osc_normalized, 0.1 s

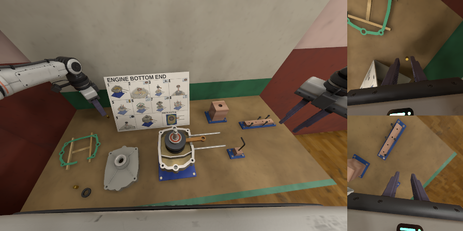R 387 -449 189, -1 0 -100, -84 -54 0, 36. L 575 386 72, -1 0 -100, 70 71 -1, 34. Base. Camera 146 -2 550, 63 -1 -77, -2 -100 0

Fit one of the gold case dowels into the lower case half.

[0.000, 0.000, 0.000, 0.000, 0.000, 0.000, 0.43, 0.000, 0.002, -0.031, 0.000, 0.000, 0.000, 0.46, 0.000, 0.000, 0.000]
